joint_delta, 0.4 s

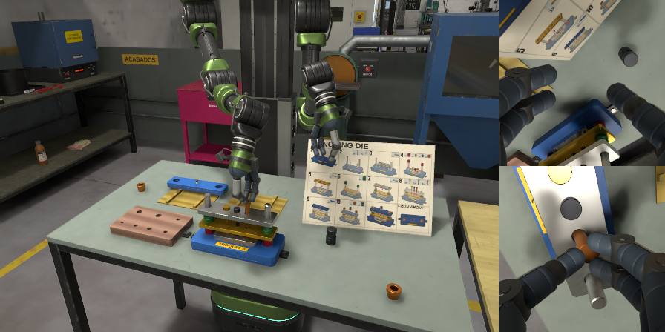R joints -36 51 44 -25 -73 -129, 656 154 1049, -12 3 -99, -97 21 12, 2, tips 0 -6 143, 12 13 148, -12 13 147. L joints 12 5 131 -18 -99 -161, 460 339 1123, 0 0 -100, 77 64 0, 41, tips 0 29 145, 12 -28 146, -12 -29 147. Torso joints 754. Base. Camera 1504 453 1540, -87 -29 -40, -31 95 -2

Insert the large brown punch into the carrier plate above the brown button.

R500498476495520510498t500503500i500490497m500493498 L500503497500499500500t500500500i500500500m500500500 T499 B500500500
